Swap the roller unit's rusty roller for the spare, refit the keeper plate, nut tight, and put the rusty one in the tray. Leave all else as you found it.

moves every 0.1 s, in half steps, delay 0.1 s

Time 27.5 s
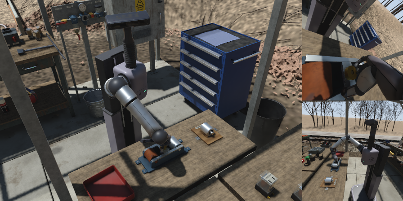C536 R508736466500600499541500591029t512511590i513568591m505537558r492534552e458649482

R500498500502642499500m500500503
R499498498500644500500m500500502
R497498497500644500500
R496498498500644500500
R496500498500642500500
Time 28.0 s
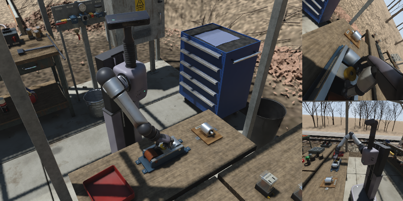C536 R509736465500600500598500518028t512511590i513568591m505537562r492534555e445639487

R494500499500642500500e469490512
R494500499498642501500e486500501
R493500501500642503500
R493498501500642503500
R494498502498642501500e581494511
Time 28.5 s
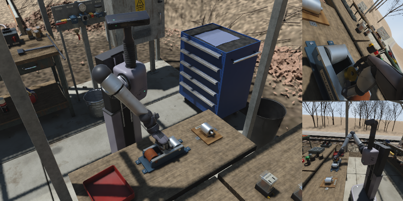C536 R508736465500600501570500429028t512511590i513568591m505537562r492534555e440637490

R497498503497642503500
R497498503497642503500
R497500505498644501500
R498500507498644501500
R499500508500642500500
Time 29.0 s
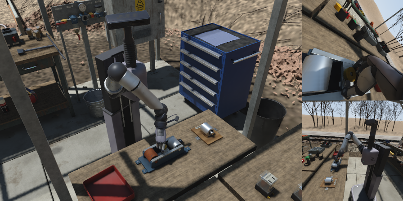C536 R507736465500600500481500402028t512511590i513568591m505537562r492534555e458636493

R500500510501642502500t501500500
R500500510501642502500
R502500509501642502500
R503500507500642500500
R502500506500642500500
